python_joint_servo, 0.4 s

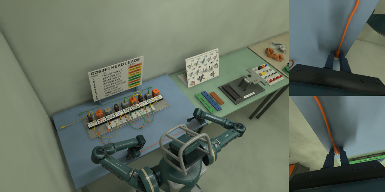R joints 102 90 -110 124 -116 97 -56, 325 -478 15, 0 -42 -91, 100 0 0, 18. L joints 102 37 -111 131 -90 98 3, 312 200 15, -1 41 -91, -100 -2 0, 18. Torso joints 309. Base. Camera -211 456 1451, 53 -34 -77, -47 -88 7
right.servo_j([1.778, 1.579, -1.924, 2.162, -2.017, 1.698, -0.979])
right.gripper.move(0.018)
left.servo_j([1.773, 0.651, -1.932, 2.278, -1.579, 1.713, 0.048])
left.gripper.move(0.018)
torso.move(0.309)
base.move(0.000, 0.000, 0.000)

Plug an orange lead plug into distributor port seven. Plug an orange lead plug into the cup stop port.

right.servo_j([1.776, 1.579, -1.925, 2.163, -2.019, 1.696, -0.978])
right.gripper.move(0.011)
left.servo_j([1.772, 0.651, -1.934, 2.279, -1.581, 1.711, 0.050])
left.gripper.move(0.011)
torso.move(0.308)
